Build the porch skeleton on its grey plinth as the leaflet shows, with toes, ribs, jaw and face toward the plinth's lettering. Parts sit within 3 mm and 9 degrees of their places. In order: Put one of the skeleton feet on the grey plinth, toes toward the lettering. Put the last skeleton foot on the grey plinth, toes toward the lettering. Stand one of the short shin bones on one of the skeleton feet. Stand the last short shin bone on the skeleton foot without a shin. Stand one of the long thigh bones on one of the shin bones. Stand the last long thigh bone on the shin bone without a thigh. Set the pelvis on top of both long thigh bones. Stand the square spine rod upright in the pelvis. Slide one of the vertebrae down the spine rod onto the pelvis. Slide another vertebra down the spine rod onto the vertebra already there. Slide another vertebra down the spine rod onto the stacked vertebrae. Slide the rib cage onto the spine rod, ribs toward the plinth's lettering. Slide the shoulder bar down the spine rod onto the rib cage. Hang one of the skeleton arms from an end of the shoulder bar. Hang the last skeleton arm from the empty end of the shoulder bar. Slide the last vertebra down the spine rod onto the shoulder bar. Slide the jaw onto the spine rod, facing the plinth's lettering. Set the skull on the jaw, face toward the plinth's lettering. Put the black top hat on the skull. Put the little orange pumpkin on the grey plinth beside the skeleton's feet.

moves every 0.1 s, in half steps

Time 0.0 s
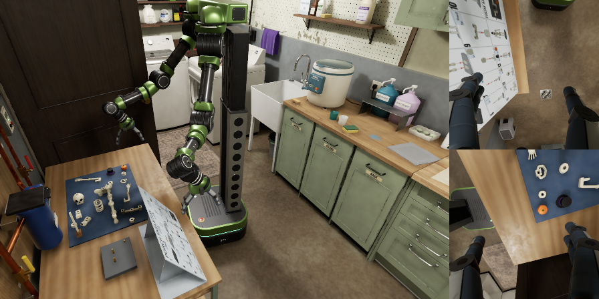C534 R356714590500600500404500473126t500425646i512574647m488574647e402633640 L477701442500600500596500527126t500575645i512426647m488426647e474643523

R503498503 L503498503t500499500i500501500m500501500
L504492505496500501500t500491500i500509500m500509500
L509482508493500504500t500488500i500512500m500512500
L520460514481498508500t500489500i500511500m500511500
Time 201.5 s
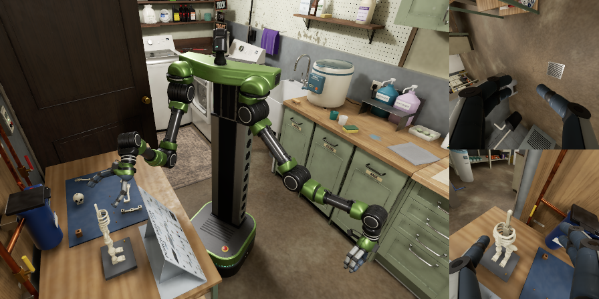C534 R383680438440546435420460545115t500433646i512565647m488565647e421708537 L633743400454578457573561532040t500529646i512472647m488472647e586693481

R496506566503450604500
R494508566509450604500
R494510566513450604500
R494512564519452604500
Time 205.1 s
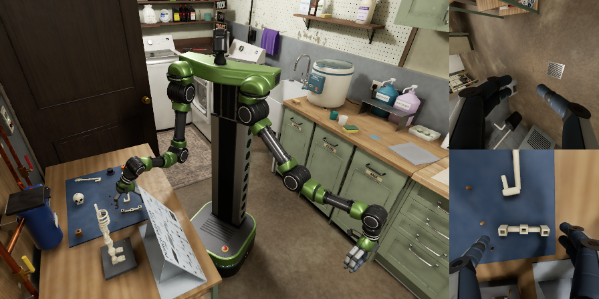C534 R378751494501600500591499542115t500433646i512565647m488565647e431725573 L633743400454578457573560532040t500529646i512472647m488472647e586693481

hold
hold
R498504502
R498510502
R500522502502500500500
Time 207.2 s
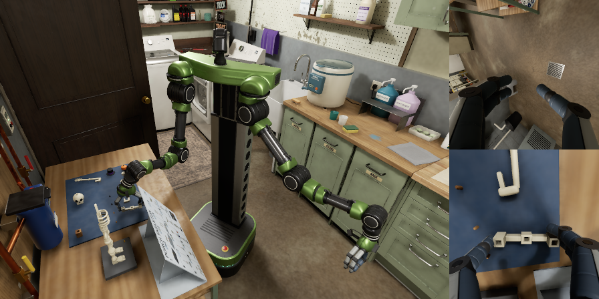C534 R378756494501600501591499541090t500445646i512544647m488561646e432726574 L633743400454578457573560532040t500529646i512472647m488472647e586693481

R500470502t500507500i500504500m500486501
R500480502t500504500i500506500m500488501
Rt500503500i500506500m500489501
Rt500503501i500505500m500491501
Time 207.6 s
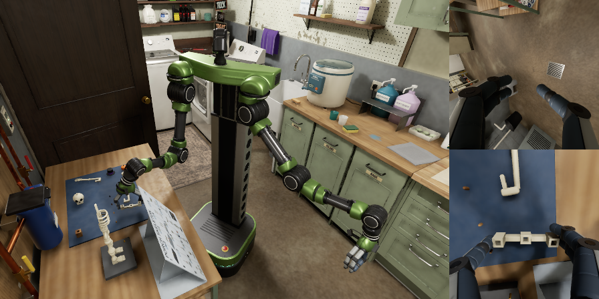C534 R378753494501600501591499541094t500444645i512550647m488560646e431725573 L633743400454578457573560532040t500529646i512472647m488472647e586693481

Rm500491501
Rt500507501i500500501m500488501
Rt500511501i500496500m500485501
R500492502496502500500t500515500i500493500m500482501
R500478498488506500500t500515501
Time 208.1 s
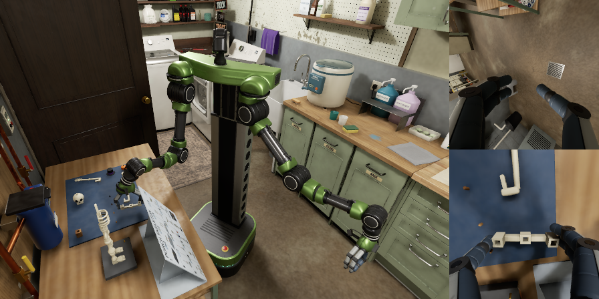C534 R378753494501600501591499541093t500444645i512549647m488559646e431725573 L633743400454578457573560532040t500529646i512472647m488472647e586693481

R500448494472518499500i500495500
R500412488452530495500t500510501i500499500m500485502
R499378482436542490500t500507501i500503500m500487502
R499356476421550482500t500505501i500505500m500488502
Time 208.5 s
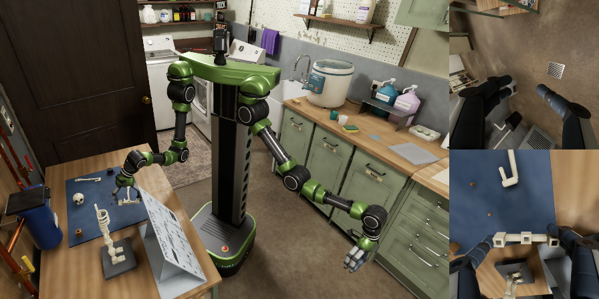C534 R378740491501598478596505527091t500445645i512545647m488560646e432726576 L633743400454578457573561532040t500529646i512472647m488472647e586693481

R499348470415556474500t500504501i500506500m500489502
R501348464413558466500t500504500m500490501
R501356460413556458500t500508500i500500499m500486501
R501366456415554450500t500513500i500495500m500483501
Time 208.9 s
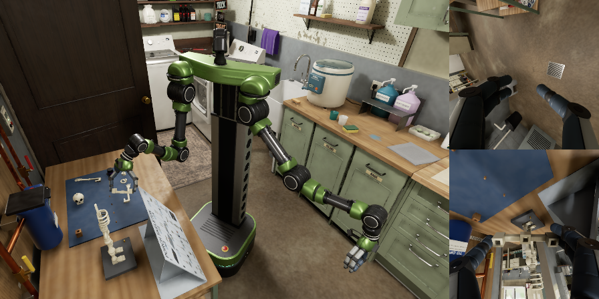C534 R378715484502575434600493495095t500443645i512550647m488559646e431726577 L633743400454578457573561532040t500529646i512472647m488472647e586693481

R501380454418552442500t500516501i500493500m500481501
R501392452422550434500t500514501i500496500m500484501
R501406450426548428500t500510501i500501500m500486501
R503416448430546422500t500506501i500504500m500487502
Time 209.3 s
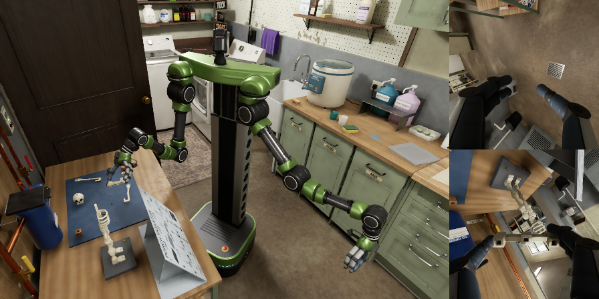C534 R379696475498538408586453479091t500445645i512545647m488560646e430725575 L633743400454578457573560532040t500529646i512472647m488472647e586693481

R502428446436544418500t500504501i500506500m500489502
R504440444440544414500t500503501i500505500
R504450444445542410500t500505501i500503500
R502458442449542407500t500509501i500498500m500486501
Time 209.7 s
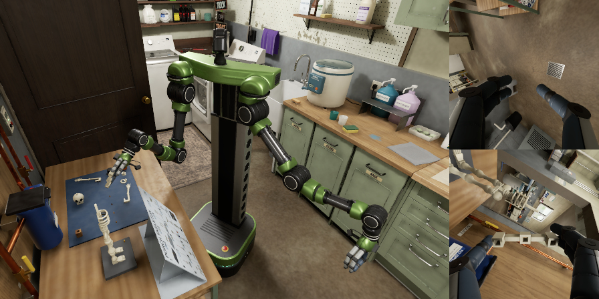C534 R379684465484508402547413485095t500443645i512551647m488559646e428724571 L633743400454578457573560532040t500529646i512472647m488472647e586693481

R504462442453542405500t500515500i500494500m500483501
R504468442459542403500t500516500i500493500m500482501
R504470442463540401500m500481501
R504472440467540399500t500512501i500499500m500483501
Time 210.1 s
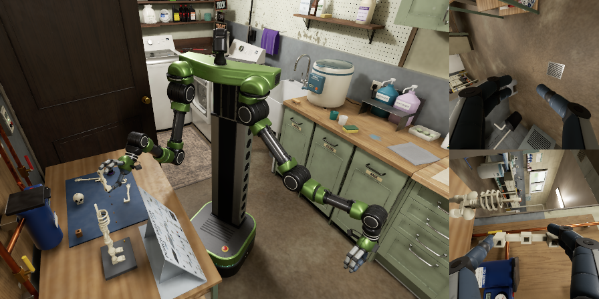C534 R379678455461499408493400505090t500445645i512545647m488560646e426722563 L633743400454578457573560532040t500529646i512472647m488472647e586693481

R504474440471540399500t500507501i500503500m500486501
R504474440475542397500t500505501i500505500m500487501
R504474440481542396500t500504501i500506500m500489502
R502472440487544396500t500504500m500490501
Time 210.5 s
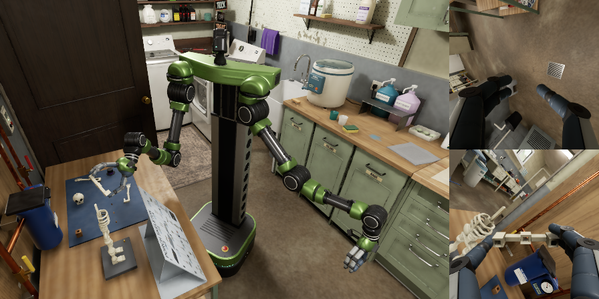C534 R380675444443514419443423527093t500444645i512549647m488560646e423716549 L633743400454578457573560532040t500529646i512472647m488472647e586693481

R502470442491544396500t500506501i500502500m500487502
R500470442497544396500t500511500i500497500m500484501
R500470442503546396500t500515501i500493500m500481501
R500468442511546398500t500516501
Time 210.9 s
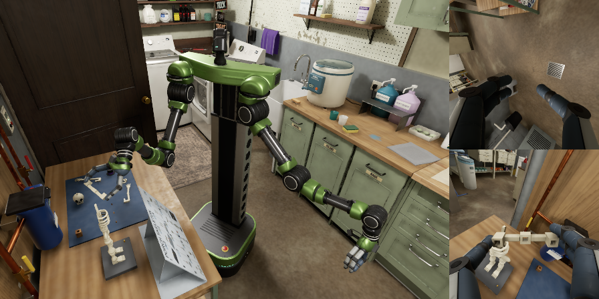C534 R380671434442547433419466547093t500444645i512548647m488559646e418704533 L633743400454578457573560532040t500529646i512472647m488472647e586693481

R500468444519548399500t500514501i500496500m500483501
R499470448527548401500t500510501i500501500m500485501
R497474450537548405500t500506501i500505500m500487502
R495476454547546411500t500505501i500506500m500488502
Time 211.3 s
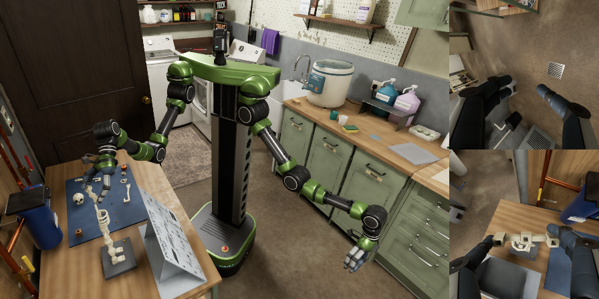C534 R380667424464583457427503568091t500444645i512546647m488560646e410683517 L633743400454578457573560532040t500529646i512472647m488472647e586693481

R495484462554540422500t500504500i500506499m500490501
R495494474556528440500t500505500i500503500m500487501
R498506488549518459500t500510500i500498500m500484501
R500514498537508475500t500515500i500494500m500482501
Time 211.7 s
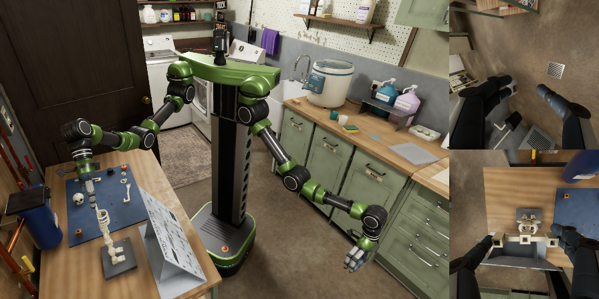C534 R380667419494599490443505582095t500443645i512550647m488559646e403656508 L633743400454578457573560532040t500529646i512472647m488472647e586693481

R500516504524502487500t500515501m500483501
Rt500512501i500497500m500485501
R498504504504500498500t500508501i500502500m500487501
Rt500505501i500505500m500488501
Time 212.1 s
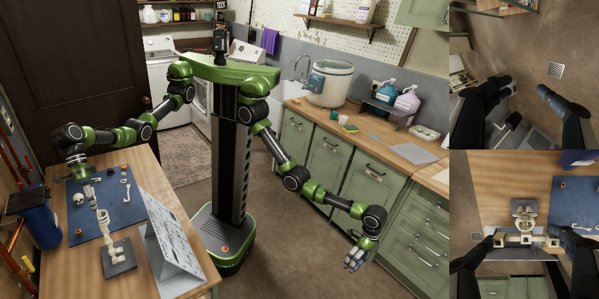C534 R380669419500600501444499583091t500445645i512546647m488560646e402647506 L633743400454578457573560532040t500529646i512472647m488472647e586693481

Rt500504501i500506500m500489502
R500498504498500500500t500503501i500505500m500490502
Rt500505501
Rt500509501i500499500m500487501
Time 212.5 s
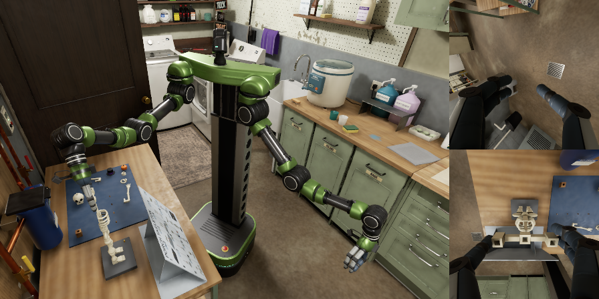C534 R380669419500600501444499583096t500442645i512551647m488559646e402647506 L633743400454578457573560532040t500529646i512472647m488472647e586693481

Rt500514501i500494500m500484501
Rt500516500i500492500m500482501
Rm500481501
R500498506t500513500i500497500m500483501
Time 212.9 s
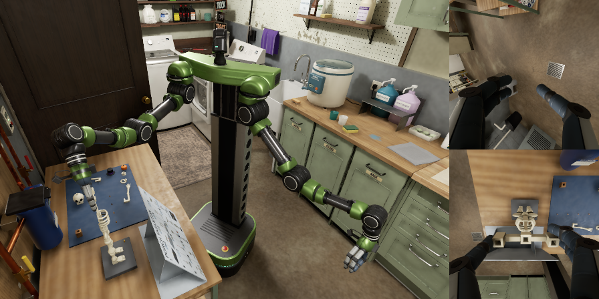C534 R380669419500600500444500583091t500445645i512545647m488560646e402648506 L633743400454578457573560532040t500529646i512472647m488472647e586693481

Rt500508501i500502500m500485501
Rt500506501i500505500m500487501
Rt500504501i500506500m500488501
Rt500504501i500506500m500489502
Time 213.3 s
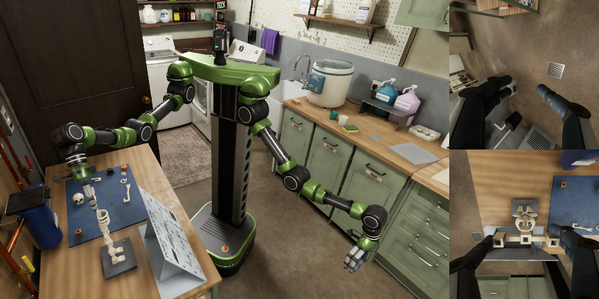C534 R380669419500600500444500583093t500444645i512548647m488560646e402648507 L633743400454578457573560532040t500529646i512472647m488472647e586693481

Rt500504501
Rt500507501i500501500m500487502
R500500504t500512501i500495500m500484501
R500504506t500517500i500492500m500482501
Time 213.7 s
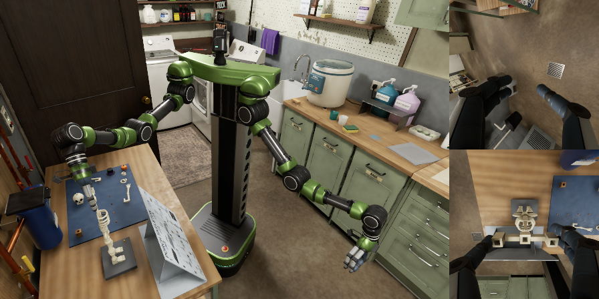C534 R380669419500600500444500583094t500443645i512549647m488559646e402648507 L633743400454578457573560532040t500529646i512472647m488472647e586693481

R500508506502500500500
R498512506t500515500
R498512504502500498500t500510501i500501500m500484501
R498512504t500506501i500504500m500486501
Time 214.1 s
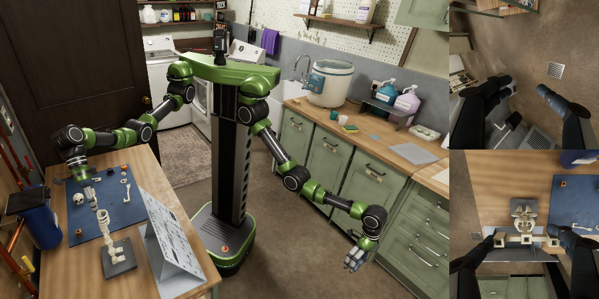C534 R380671420500600502444499583090t500445645i512545647m488561646e402649507 L633743400454578457573560532040t500529646i512472647m488472647e586693481

R498512506t500504501i500506500m500487501
R498514506t500503501i500506500m500489502
R500512506502500500500m500490501
R500508504t500506501i500501500m500487502
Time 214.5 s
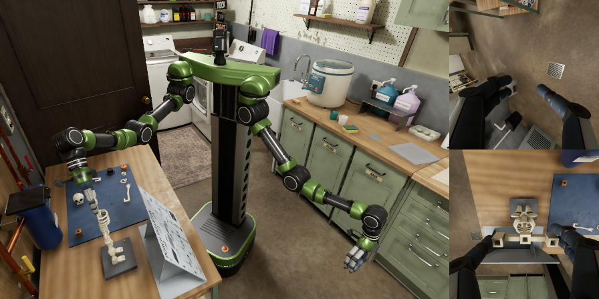C534 R380673420501600502444499583095t500443645i512550647m488559646e402650507 L633743400454578457573560532040t500529646i512472647m488472647e586693481

R500508504t500511500i500497500m500484501
R500506504t500516500i500493500m500481501
R500508504
R500508504t500514501i500496500m500483501
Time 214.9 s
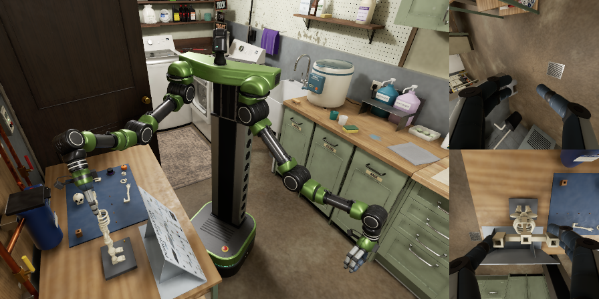C534 R380675420501600503444498583090t500445645i512545647m488560646e402650507 L633743400454578457573560532040t500529646i512472647m488472647e586693481

R500510504t500509501i500501500m500485501
R500510504t500506501i500504500m500487502
Rt500505501i500506500m500488502
Rt500504501i500506500m500489502
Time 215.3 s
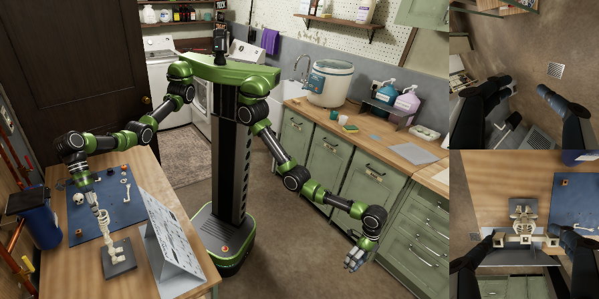C534 R380677420501600503444498583093t500444645i512548647m488560646e403651507 L633743400454578457573560532040t500529646i512472647m488472647e586693481

Rm500490501
Rt500508501i500499500m500486501
Rt500513501i500495500m500483501
Rt500516500i500493500m500481501
R498502506498500500500i500494500
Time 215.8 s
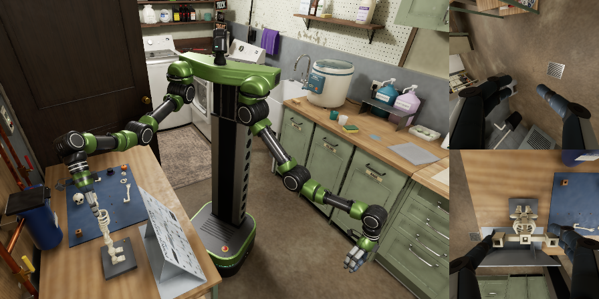C534 R380677420501600503444498583092t500444645i512547647m488559646e402651507 L633743400454578457573560532040t500529646i512472647m488472647e586693481

R498506506t500514500i500497500m500483501
R498512506496500500500t500509501i500502500m500485501
R500516504t500506501i500505500m500486502
R500526504t500504501i500506500m500488502
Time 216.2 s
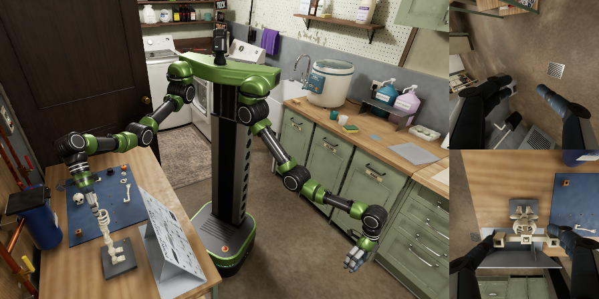C534 R380678420501600501444499583092t500445645i512546647m488560646e402654508 L633743400454578457573560532040t500529646i512472647m488472647e586693481

R500534504t500503501i500506500
R500538504t500505500m500489501
R500538504t500509501i500499500m500485501
R500532504t500514501i500494500m500482501
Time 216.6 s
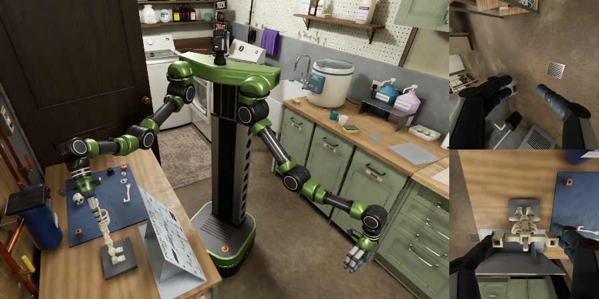C534 R380684420501600501444500583095t500443645i512551647m488559646e403658509 L633743400454578457573560532040t500529646i512472647m488472647e586693481

R500524504t500516501i500492500m500481501
hold
R500508504t500514500i500498500m500483501
Rt500510500i500502500m500485501
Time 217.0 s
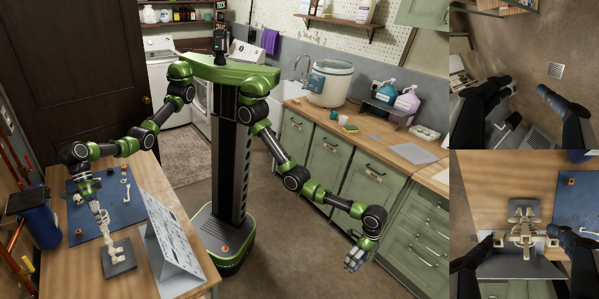C534 R380687420501600501444500583090t500445645i512544647m488560646e403660509 L633743400454578457573560532040t500529646i512472647m488472647e586693481

Rt500506501i500505500m500487502
Rt500504501i500506500m500488502
Rt500503501i500506500m500489502
Rm500490501
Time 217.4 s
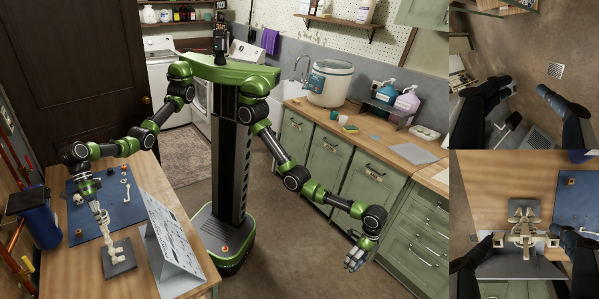C534 R380688420500600501444500583094t500443645i512549647m488559646e403660509 L633743400454578457573561532040t500529646i512472647m488472647e586693481

Rt500508501i500500499m500486502 Lm500499500
Rt500510501i500497500m500485501 Lt500507502i500493502m500493502
Lt500522504i500479504m500478504
Lt500536502i500464502m500466502
